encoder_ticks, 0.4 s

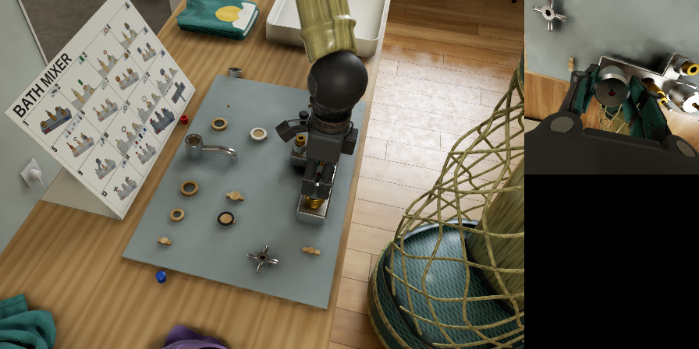R joints 110 21 46 119 -91 -50 122, 586 -23 125, 2 -1 -100, -52 -85 0, 48. Torso joints 817. Camera 845 462 797, -18 -60 -78, -96 29 0
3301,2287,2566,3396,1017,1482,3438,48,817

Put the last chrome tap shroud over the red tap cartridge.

3298,2285,2564,3396,1013,1484,3441,38,817
